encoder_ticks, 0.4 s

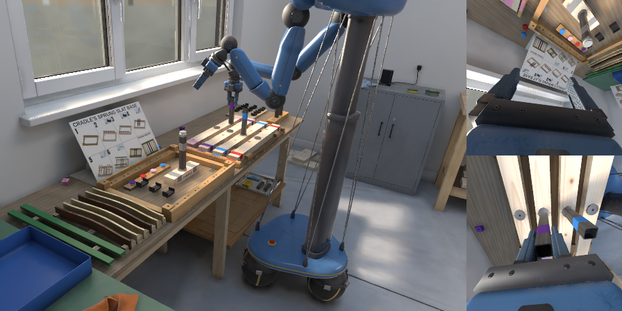R joints -35 30 68 0 -99 -76, 516 91 212, 0 0 -100, -93 -37 1, 30. L joints 40 1 140 0 -106 0, 386 476 401, 44 37 -82, -65 76 0, 94. Torso joints 829. Base. Camera -824 1576 790, 60 -68 -41, -73 -68 7
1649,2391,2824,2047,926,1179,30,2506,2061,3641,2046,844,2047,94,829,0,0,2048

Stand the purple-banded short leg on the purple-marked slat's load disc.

1648,2393,2800,2049,948,1173,0,2506,2061,3641,2047,844,2047,94,829,0,0,2048
